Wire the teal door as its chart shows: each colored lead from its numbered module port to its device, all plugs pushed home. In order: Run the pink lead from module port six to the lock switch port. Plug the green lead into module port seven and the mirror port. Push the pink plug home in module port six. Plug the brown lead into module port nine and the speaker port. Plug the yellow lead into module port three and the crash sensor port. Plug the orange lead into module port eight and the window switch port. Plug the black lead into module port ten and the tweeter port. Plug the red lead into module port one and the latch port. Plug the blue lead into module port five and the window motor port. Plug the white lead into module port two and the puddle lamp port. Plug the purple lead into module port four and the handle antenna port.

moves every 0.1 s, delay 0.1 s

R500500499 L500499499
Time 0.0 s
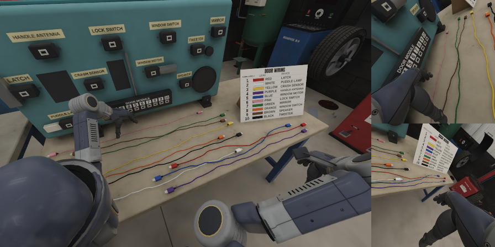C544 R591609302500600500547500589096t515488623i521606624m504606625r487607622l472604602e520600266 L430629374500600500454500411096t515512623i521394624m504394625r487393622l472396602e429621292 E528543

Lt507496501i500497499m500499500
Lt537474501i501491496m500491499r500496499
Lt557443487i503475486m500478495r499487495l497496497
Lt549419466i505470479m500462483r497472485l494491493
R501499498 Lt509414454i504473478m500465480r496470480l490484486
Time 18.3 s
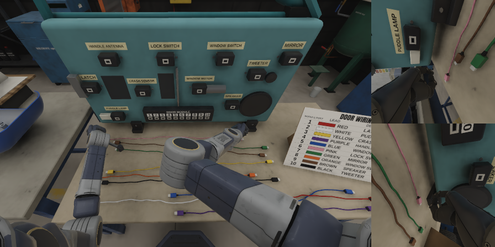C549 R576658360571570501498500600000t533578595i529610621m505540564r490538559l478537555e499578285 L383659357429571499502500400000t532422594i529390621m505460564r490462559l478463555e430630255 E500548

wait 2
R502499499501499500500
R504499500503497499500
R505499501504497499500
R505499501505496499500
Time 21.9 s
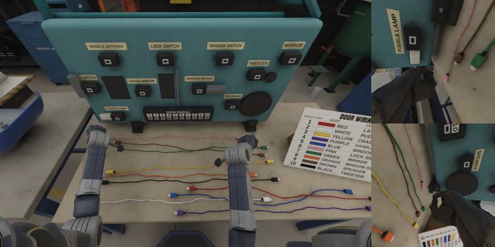C549 R578651338571570501499500600000t533578595i529610621m505540564r490538559l478537555e538633236 L383659357429571499502500400000t532422594i529390621m505460564r490462559l478463555e430630255 E500548

R501499498
hold
hold
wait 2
R499500500
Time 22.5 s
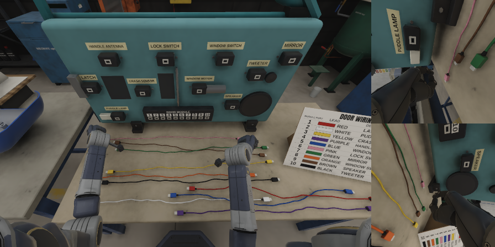C549 R578651337571570501499500600000t533578595i529610621m505540564r490538559l478537555e539633236 L383659357429571499502500400000t532422594i529390621m505460564r490462559l478463555e430630255 E500548

R498500501501500501500e501500502
R496499502e502501502
R495499503501499502500e500500504
R493498505501499503500e498500505
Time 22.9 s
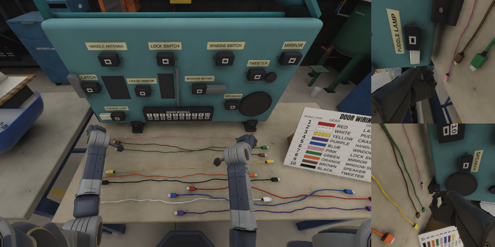C549 R576651339570572502498499600000t533578595i529610621m505540564r490538559l478537555e539633237 L383659357429571499502500400000t532422594i529390621m505460564r490462559l478463555e430630255 E500548

R491498506502500503500e498499506
R490498507502500503500e499499507
R489496509502499504500e500500508
R489495510503499504500e500500509
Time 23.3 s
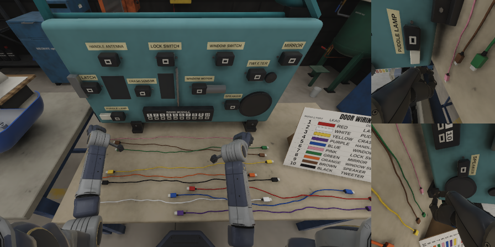C549 R572650342566575504498497600000t533578595i529610621m505540564r490538559l478537555e539633240 L383659357429571499502500400000t532422594i529390621m505460564r490462559l478463555e430630255 E500548

R488495511503499504500e500500509
R487494511503499504500e501500511
R488493512503499504500e502500512
R489492513503499504500e504499512
